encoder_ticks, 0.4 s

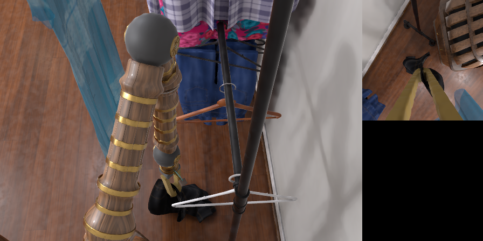R joints -19 42 145 12 -7 -79, 480 147 557, 1 -2 -100, -100 8 -1, 3. Camera 50 -354 2142, 38 37 -85, 65 -76 -5
1836,2521,3701,2184,1967,1155,3

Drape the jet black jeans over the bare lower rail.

1852,2385,3697,2059,2125,1191,0
